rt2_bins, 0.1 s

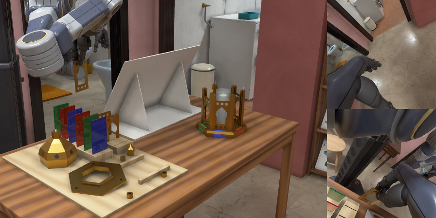R 174 -179 266, -7 8 -99, -64 76 10, 0, tips 14 41 124, 23 52 126, 6 54 125, -10 40 61, -21 40 55. L 243 549 171, 0 0 -100, -50 -86 0, 96, tips 15 12 123, 21 -106 124, 4 -106 125, -13 -107 122, -28 -104 102. Base. Camera 255 -1500 553, 14 93 -33, 99 -14 1

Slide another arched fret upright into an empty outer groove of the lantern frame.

0 132 129 149 128 128 126 255 128 128 128 128 128 128 128 128 128 128 128 128 128 128 128 128 128 128 128 128 128 0 128 128 128 128 128 128 128 128 128 128 128 128 128 128 128 128 128 128
